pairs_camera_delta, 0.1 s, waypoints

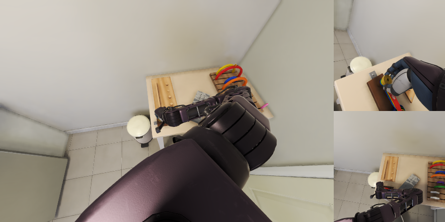R -38 45 639, 0 47 88, -58 -72 38, 16, tips 8 24 104, 19 53 106, 3 52 105, -9 36 47, -18 35 43. Base. Head -40 62. Camera 628, 0 -47 -88

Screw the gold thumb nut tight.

position x=+0 y=+1 z=+0 rotation rx=+0.0 ry=+0.0 rz=-0.3 grip=-15 thumb thumb_x=+15 thumb_y=+32 thumb_z=-15 index index_x=-2 index_y=-20 index_z=-8 middle middle_x=+1 middle_y=-13 middle_z=-7 ring ring_x=+0 ring_y=+0 ring_z=+0 little little_x=+1 little_y=-1 little_z=+0 | base forward=+0 left=+0 turn_left=+0.0
